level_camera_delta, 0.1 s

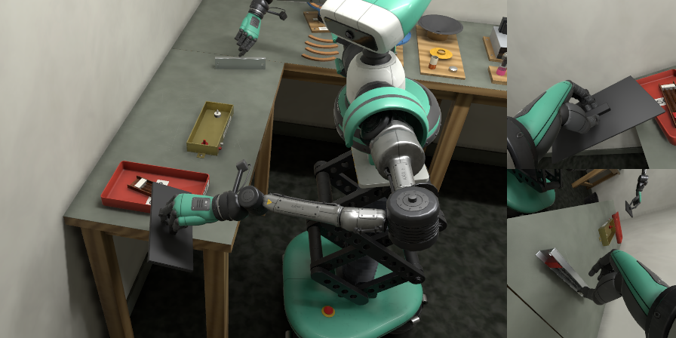R -12 974 1788, -50 87 -2, 4 0 -100, 14, tips 15 27 124, 15 67 126, 7 43 74, -10 40 66, -21 39 59. L -154 908 848, -46 86 22, 89 46 9, 11, tips 15 -33 124, 23 -59 125, 6 -59 125, -10 -43 55, -22 -42 50. Base. Camera 1850, 2 66 75, 100 -3 0

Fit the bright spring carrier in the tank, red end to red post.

R500508500500499500499t499500500i500500500m500500500r500500500l500500500 L500499500500500500489t502482494i499510496m499507497r500500500l500500500 B500500500
